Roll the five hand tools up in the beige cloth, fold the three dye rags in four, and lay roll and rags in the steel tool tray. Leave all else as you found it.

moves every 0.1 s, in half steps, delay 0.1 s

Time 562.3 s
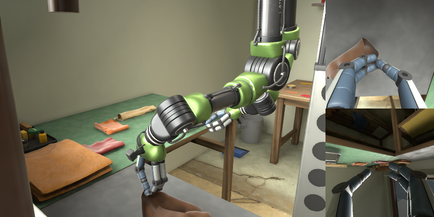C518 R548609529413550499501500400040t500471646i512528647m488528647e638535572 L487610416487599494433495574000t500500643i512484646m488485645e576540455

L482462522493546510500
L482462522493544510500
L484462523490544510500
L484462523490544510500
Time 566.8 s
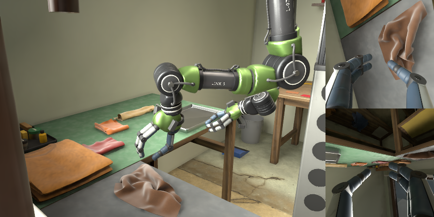C518 R548609529413550499502500400040t500471646i512528647m488528647e638535572 L489599438450586490578550537034t500526645i512475646m488475646e587538453

L526542445488496489500
L515524467493498493500
hold
hold
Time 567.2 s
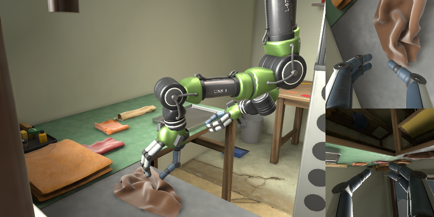C518 R548609529413550499502500400040t500471646i512528647m488528647e638535572 L493607427456588482581547536034t500526645i512475646m488475646e586539454

L501500498
hold
hold
L494500508500498500500t500499500
L487500523500494500500t500495498i500504499m500504499
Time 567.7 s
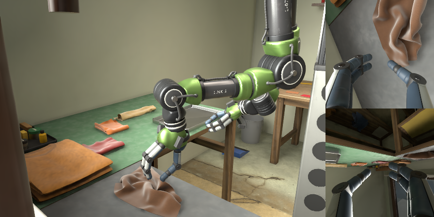C518 R548609529413550499502500400040t500471646i512528647m488528647e638535572 L494608427457588481581547536034t500526645i512475646m488475646e585539454

L471502543500488500500t500498500i500502500m500502500
L456504564500482500500t500495499i500504499m500504499
L443504580499478502500t500502501i500499501m500499501
L438506593500476500500t500496499i500503499m500503499
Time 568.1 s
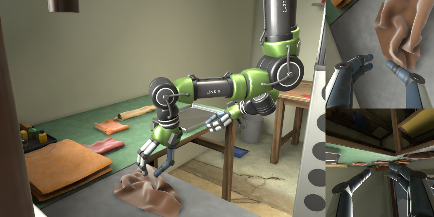C518 R548609529413550499501500400040t500471646i512528647m488528647e638535572 L488608434459588478578547541027t500522645i512478646m488478646e583539452

L444508600499474502500t500502501i500499501m500499501
L452510605499470502500
L470514611497468505500
L484518615495468507500
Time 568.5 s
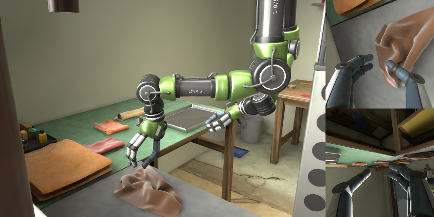C518 R548609529413550499501500400040t500471646i512528647m488528647e638535572 L479610450462587470570548552029t500524645i512477647m488477647e574540448

L495520613494468508500
L499520604494470508500
L501516580497476508500
L502512557499484504500
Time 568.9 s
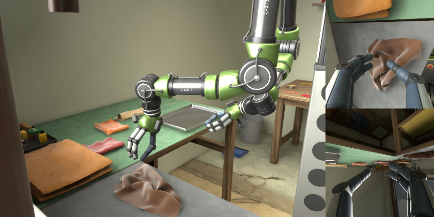C518 R548609529413550499501500400040t500471646i512528647m488528647e638535572 L478613468465584459557554562030t500524646i512477647m488477647e567541449

L503506531501490503500
hold
hold
hold
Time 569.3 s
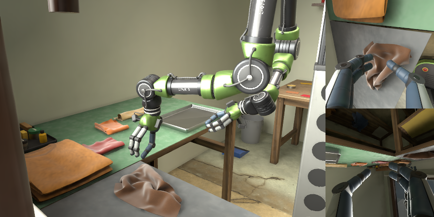C518 R548609529413550499501500400040t500471646i512528647m488528647e638535572 L478614474466584457553555565030t500524646i512477647m488477647e564541450

hold
hold
hold
L499500497
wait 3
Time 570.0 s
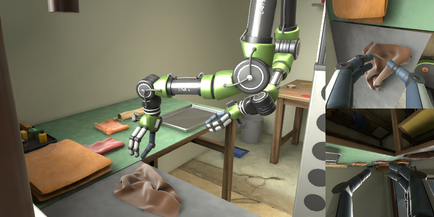C518 R548609529413550499501500400040t500471646i512528647m488528647e638535572 L478614473466584457553555565030t500524646i512477647m488477647e564541450

L500498500
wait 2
L501506498
L500514500
L498528499
L497540501500502500500
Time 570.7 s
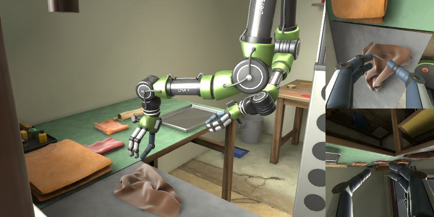C518 R548609529413550499502500400040t500471646i512528647m488528647e638535572 L477615474466584457553555565030t500524646i512477647m488477647e564541450

L499550502
L499552502
L500542500
L501532498
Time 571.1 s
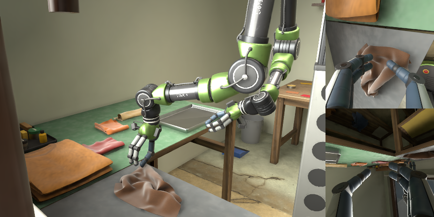C518 R548609529413550499501500400040t500471646i512528647m488528647e638535572 L477624474465584457553555564030t500524646i512477647m488477647e561540451

hold
L503508499
hold
hold
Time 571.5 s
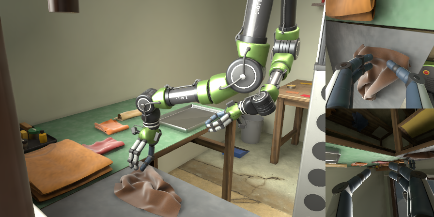C518 R548609529413550499502500400040t500471646i512528647m488528647e638535572 L477627474465584458553555564030t500524646i512477647m488477647e560540452

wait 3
L501500498
L501502498
L501504498
L501506498
L501506498
L501506498
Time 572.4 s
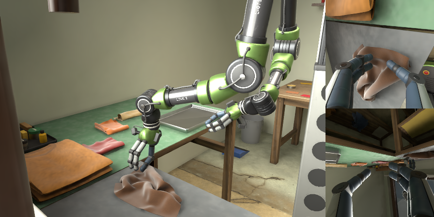C518 R548609529413550499502500400040t500471646i512528647m488528647e638535572 L477627474465584458553555564030t500524646i512477647m488477647e560540452

L502506501
L502506501
L502506501
hold
